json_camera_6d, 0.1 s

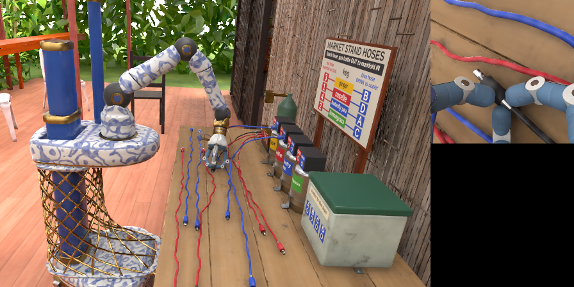R -5 106 1401, -15 95 -28, 9 29 95, 12, tips 0 -16 131, 12 5 132, -11 5 132. Base. Camera 606, 7 -93 -36
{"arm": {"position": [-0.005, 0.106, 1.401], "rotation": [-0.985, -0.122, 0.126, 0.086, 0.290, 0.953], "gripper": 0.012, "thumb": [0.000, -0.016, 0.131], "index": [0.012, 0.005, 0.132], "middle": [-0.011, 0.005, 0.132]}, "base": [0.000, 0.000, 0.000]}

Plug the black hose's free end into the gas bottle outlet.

{"arm": {"position": [-0.005, 0.109, 1.401], "rotation": [-0.985, -0.119, 0.124, 0.085, 0.291, 0.953], "gripper": 0.000, "thumb": [0.000, -0.014, 0.130], "index": [0.007, 0.004, 0.129], "middle": [-0.007, 0.004, 0.130]}, "base": [0.000, 0.000, 0.000]}
